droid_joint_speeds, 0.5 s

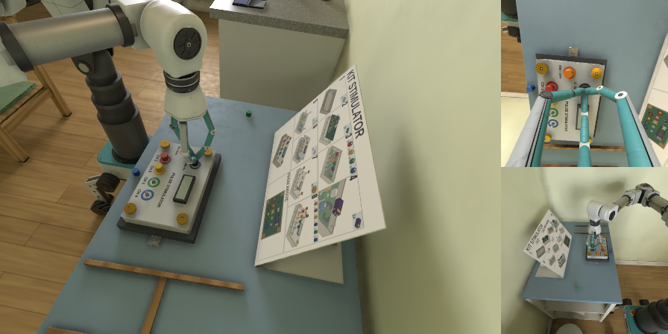R joints 104 78 -98 129 91 -89 76, 464 -366 80, 0 0 -100, 90 -43 0, 0, tips 0 -4 200, 4 4 200, -6 4 199. Torso joints 280. Base. Camera 627 -747 557, -4 62 -78, 98 16 8

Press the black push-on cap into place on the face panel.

[-0.06, 0.00, -0.03, -0.03, -0.06, 0.06, -0.03, 0.92, 0.000, 0.017, -0.008, -0.021, -0.012, -0.013, 0.024, -0.013, -0.012, -0.001, 0.000, 0.000, 0.000]
